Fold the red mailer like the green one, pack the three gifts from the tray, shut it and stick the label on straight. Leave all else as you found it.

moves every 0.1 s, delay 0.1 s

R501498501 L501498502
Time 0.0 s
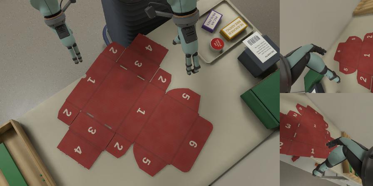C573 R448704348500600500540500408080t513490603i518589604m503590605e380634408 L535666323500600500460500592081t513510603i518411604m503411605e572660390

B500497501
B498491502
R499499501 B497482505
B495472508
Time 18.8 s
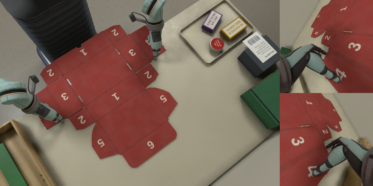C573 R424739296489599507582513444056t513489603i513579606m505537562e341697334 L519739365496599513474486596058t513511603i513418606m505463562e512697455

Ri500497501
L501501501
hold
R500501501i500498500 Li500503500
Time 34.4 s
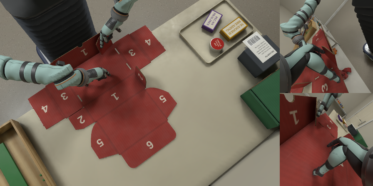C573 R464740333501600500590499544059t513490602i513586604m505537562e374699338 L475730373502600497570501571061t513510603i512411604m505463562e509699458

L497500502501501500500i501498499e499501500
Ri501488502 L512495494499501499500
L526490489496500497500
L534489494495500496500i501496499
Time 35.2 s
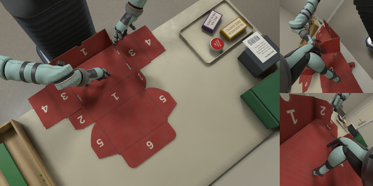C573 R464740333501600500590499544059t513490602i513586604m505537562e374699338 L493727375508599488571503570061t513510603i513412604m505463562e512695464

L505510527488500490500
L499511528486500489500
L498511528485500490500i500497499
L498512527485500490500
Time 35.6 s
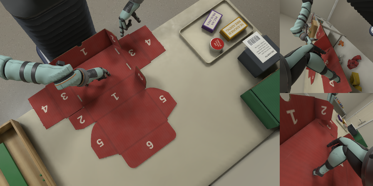C573 R464740333501600500590499544059t513490602i513586604m505537562e374699338 L496731386521593469572507569059t513510603i513414605m505463562e505699483

L498514525486500489500
L499517519486500489500
L499521512485500489500
L499524505485500489500e463511514
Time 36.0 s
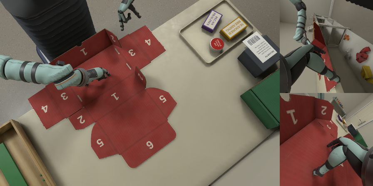C573 R464740333501600500590499544059t513490602i513586604m505537562e374699338 L497738395534579449573512567060t513510603i513412604m505463562e489703501

L500526500486500489500e472510507
L502524496487500489500
Rt502504501 L505519493489500491500
L510510487492499493500
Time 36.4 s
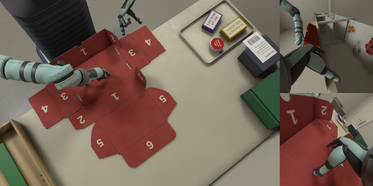C573 R464740333501600500590499544058t513490602i513586604m505537562e374699338 L498748395545561434575515565060t513510603i513412604m505463562e478707505

L512501482495500496500
L510489485499500499500
L506479491502500500500
L500473495504500502500
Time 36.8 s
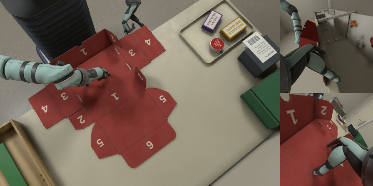C573 R464740333501600500590499544058t513490602i513586604m505537562e374699338 L502747389548555431575515564060t513510603i513412604m505463562e480709500

Rt501504500 L495470495505500504500
L491470492505500504500
L488473490506500504500i498498499e499507489
L484477487506500504500e498511484
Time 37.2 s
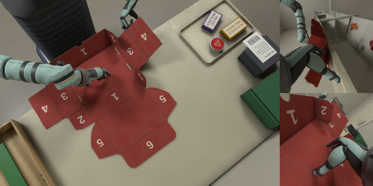C573 R464740333501600500590499544058t513491602i513586604m505537562e374699338 L500735386545562436575513565060t513510603i514413605m505463562e483708499

L481481485505500504500i498497499e499511481
Rt502503501 L479486484505500505500
L482490487505500505500i499495498
L498498499504500504500i499495498
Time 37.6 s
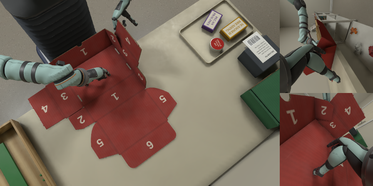C573 R464740333501600500590499544058t513491602i513585605m505537562e374699338 L492729381541570441574512566059t513510603i513414605m505463562e483712491

Rt502504501 L513505511503500503500i499494498
L515508518503500502500
R497505499 L508507522504500502500e503489519
R497495499t502503500 L499506525505500503500e497490521
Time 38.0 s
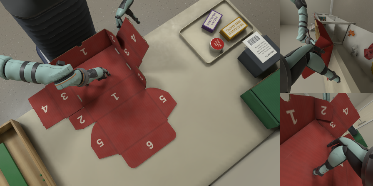C573 R464740333501600500590499544058t513491602i513585605m505537562e374699338 L496731386538575445573512567062t513510603i512409603m505463562e487709493

R497484499 L493505525504500503500
R498484500t499498501i500495501 L493503516503500502500i501500500
Rt498496501i499510499 L496500506i501501501
Ri499513498
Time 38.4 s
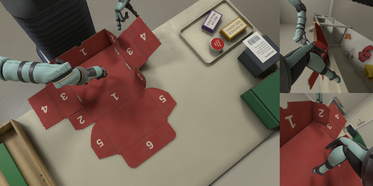C573 R464736332500600500590500543051t514492603i514575607m505537562e373697336 L494733394535579450573511568061t513510603i512410603m505463562e485705502

Ri500511497
R498498499t500505501i499500500 L499498500
R490487490499502498500t500510499i500490496 L497485496505501503500
R481474478498504496500t500512494i500488491 L494468491512501508500i500501500
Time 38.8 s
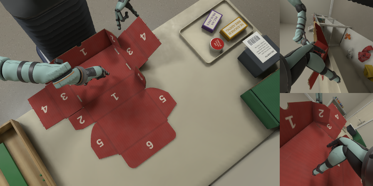C573 R463735332501600499590500543056t513492604i513584605m505537562e373697336 L494733394534580451573511568061t513510603i513410604m505463562e485705502

R477472470498505495500t499513488i500490488 L492459487515501510500
R477476466498506496500t500512488i500492489 L492458487515502510500e551474462
R480486463498505496500t500506497i500498499 L492463484515501510500e545473457
R484497459498504497500t500500499i500501499 L490469478514501510500e538475451
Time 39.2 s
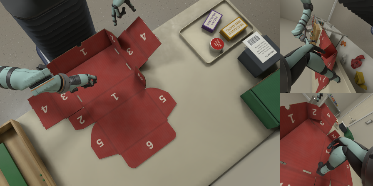C573 R454724318507600495593495536032t513508593i513569593m505537562e363693331 L491716389522593469573506568061t513510603i513412604m505463562e505696489

R486505456498504497500t500502498i500501499 L487480468511500508500e525485445
R486508455498504497500t500507498i501492497m500500498 L484492459508499507500e511497441
R486509454497505497500t501514498i502485496m500500497 L481498453506499506500e502503439
R486509456497505497500t500500498i500499498m500500501 L480501450506499505500e495503438
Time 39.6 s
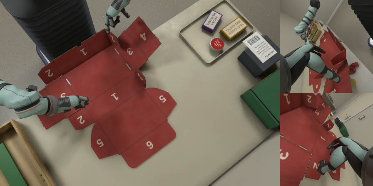C573 R448727298511599492595491530027t513512592i513566593m505537561e359692329 L484710374511598485572502569061t513510603i513411604m505463562e516689465

R491506471m500500502 L480502449505499505500
R496501490m500500502 L479502449505499505500
L481505452505499504500
L483509455504499504500
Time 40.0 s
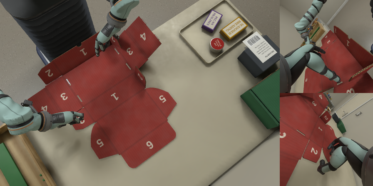C573 R445729287513599490596490527028t513511591i513567591m505537563e361690329 L475712352504600496571500570061t513510603i513411604m505463562e513689438

L488521466502499503500
L494535480501500502500
L499547490e478523496
L502551495
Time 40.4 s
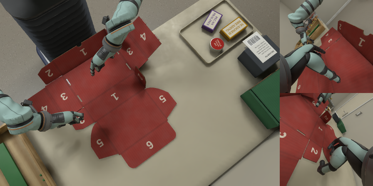C573 R444729288513599490596490527029t513511590i513568591m505537562e360691329 L471724339500600501571499570061t513510603i513411604m505463562e504690424

L502541498
R500498501 L501527500
L500517502
L500512502
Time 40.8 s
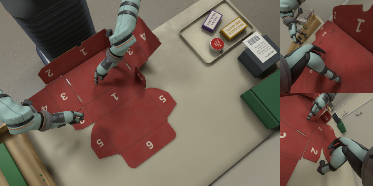C573 R445729288513599490596490527029t513511590i513568591m505537562e360691328 L472740338500600501571500570061t513510603i513411604m505463562e497698424

L500508502
hold
Li501500500
hold
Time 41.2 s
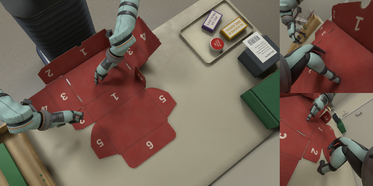C573 R444729288513599490596490527029t513511590i513568591m505537562e361690329 L471740338500600499571501570062t512512603i512411603m505463562e497698425

hold
Lt501498501i501500500
hold
R501499499 Li502501500
Li502502501
Lt501497501i502504502
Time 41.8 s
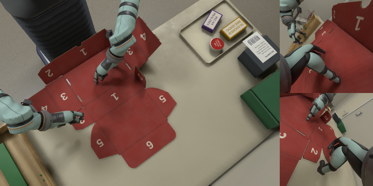C573 R445729288513599490596490527029t513511590i513568591m505537562e361690328 L471740338500600499571501570062t512512603i512411603m505463562e497698425

Li502506502
Li502508502
Li502509502
R500505501 Li502510503
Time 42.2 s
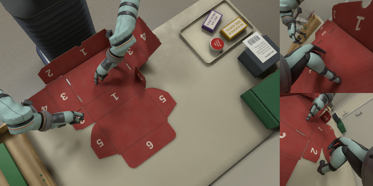C573 R445729287513599490596490527029t513511590i513568591m505537562e361690328 L471740338499600499571501571062t513512603i513412603m505463562e497698425

R500518500 Lt501495501i501511503
R500524500 Lt501495502i501513504
R501521501 Li502514503
R502517502 Lt501494502
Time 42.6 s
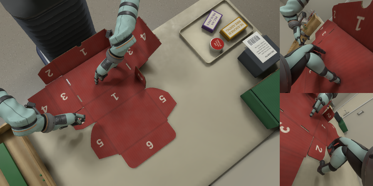C573 R444737287513599490596490527029t513511590i513568591m505537562e363693330 L471740337499600499571501571062t513512602i513413604m505463562e497698425

R502514502
R503509503 Lt501493502
R505503504
R506500505 Li501513503
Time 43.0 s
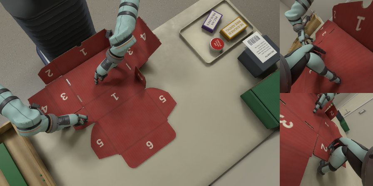C573 R446743288513599490596490527029t513511590i513568591m505537562e365695332 L471740337499600499571502571062t513512603i513413604m505463562e497699425

R506499505 Lt501492503
R505499504
hold
Rt501502500 Lt501491503
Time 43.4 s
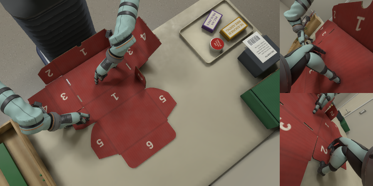C573 R447743289513599490596490527030t512509591i513568591m505537562e366695332 L471740337499600499571502570061t513512603i512414604m505463562e497698425

hold
hold
R502497502502499492500t502503499
R501494502504498485500 Lt501491503i502513503
R501492501505498482500t502504499
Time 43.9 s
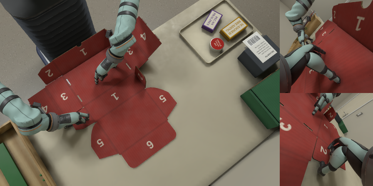C573 R447742290520598492594483528030t512509591i513568591m505537562e365695333 L471740337499600499571502570061t513512603i513414604m505463562e497698425

R501490502505498482500 Lt501490503
R501488502505498484500t502504498
R502488502504499487500
R504485504502500492500
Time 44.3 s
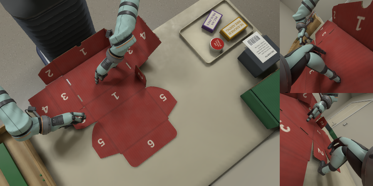C573 R447738290544590499586458529028t512511591i513568591m505537562e363699335 L471740338499600499571502571060t514511603i513415605m505463562e497699425

R508482506 Li502511502
R511480508500502501500t502501499 Lt499490503
R514480510500503503500
R517483511499504505500
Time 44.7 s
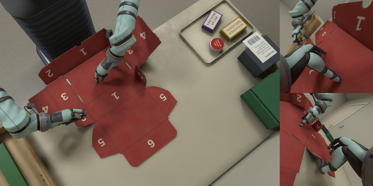C573 R450730292546589499586456527026t513513590i513568591m505537562e361699336 L471740338499600499571502571060t514511603i513415605m505463562e497699425

R520486512499504507500t502499500
R522491514499505509500
R522495514499506509500t501498500 Lt499490502
R521502513499507506500t500498500
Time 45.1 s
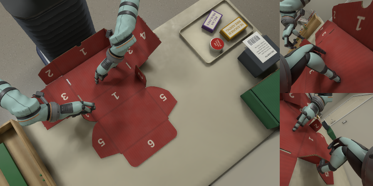C573 R458725297535594494592467522027t514513590i513568591m505537562e363697334 L471740338499600499571502571060t514511603i513414605m505463562e497698425

R520509513499508504500 Lt498490502
R520515512500508502500
R518517511500507501500t500499500 Lt498489503
R515518509500506500500t499499500
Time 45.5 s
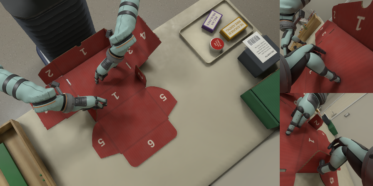C573 R467730302529595491595472511028t514512590i513568591m505537562e368698335 L471740338499600499571501571060t514511603i513414605m505463562e497698425

R512518507500505499500
R508517505501504499500t499499500 Li501512502
R505515503501503500500 Lt497490502
R503509502500502500500
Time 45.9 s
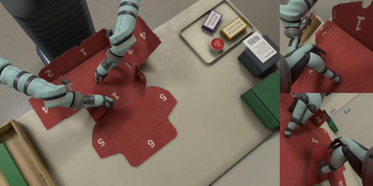C573 R472738305528595489596472504029t513511590i513568591m505537562e373701339 L471740338499600499571501571059t513510603i513414605m505463562e497698425

R500501500
R498489499 L501509502501500499500
R495477497
R489472496499499501500
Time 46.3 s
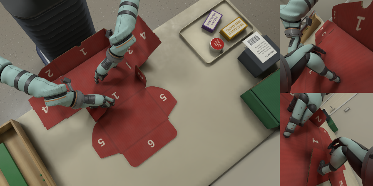C573 R471736304528595489596472503029t513511591i513568591m505537562e373701340 L471740338499600499570501571060t513511603i513414604m505463562e497699425

R484470496498497502500
R477469496497494503500e482492488
R470469497497492505500
R466469497496492506500t500501500
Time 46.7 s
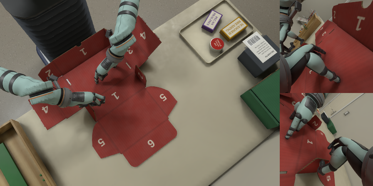C573 R463723303525596487596476510029t513510591i513568591m505537562e366698335 L471740338499600499570501571060t513511603i513414604m505463562e497699425

R468470497496492506500
R481481498498495504500
R494494499
hold
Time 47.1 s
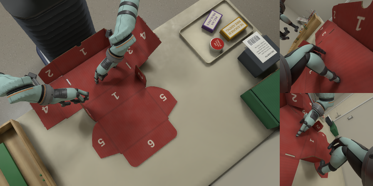C573 R452713302520597484597483519028t513511591i513568591m505537562e356692329 L471740338499600499570501571060t513511603i513414604m505463562e497699425

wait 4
Lt498489502
hold
Lt498490502
Lt498491502
Lt498492501
Lt498493501
Lt498494501
hold
R500499500 Lt498495500
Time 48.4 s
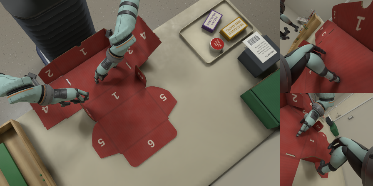C573 R452714302520597484597483519028t513511591i513568591m505537562e356692329 L471740338499600499570501571059t513510603i513414604m505463562e497698425

hold
hold
hold
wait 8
Rt501499502i500501504
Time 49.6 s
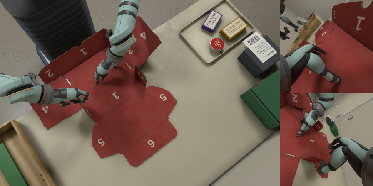C573 R452714302520597484597483519028t513511591i513568591m505537562e356692329 L471740338499600499571501571060t513511602i513414604m505463562e497698425

Rt502494508i499507510
Rt502487513i499515513 Li500512503
Rt499482511i500517509
Rt499484505i501513503
hold
